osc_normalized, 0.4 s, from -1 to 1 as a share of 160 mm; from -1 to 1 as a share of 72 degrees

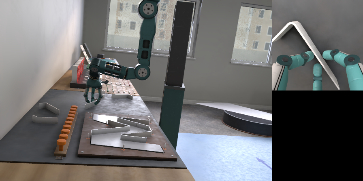R 352 -22 27, 0 0 -100, -29 96 0, 23, tips 0 -18 153, 18 11 152, -17 10 152. Base. Camera -44 1504 422, 9 -98 -19, -99 -11 11

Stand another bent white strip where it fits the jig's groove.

[-0.001, 0.000, -0.006, 0.000, 0.000, 0.000, 0.87, 0.000, 0.038, 0.000, -0.034, -0.016, 0.000, 0.027, -0.015, 0.001, 0.000, 0.000, 0.000]
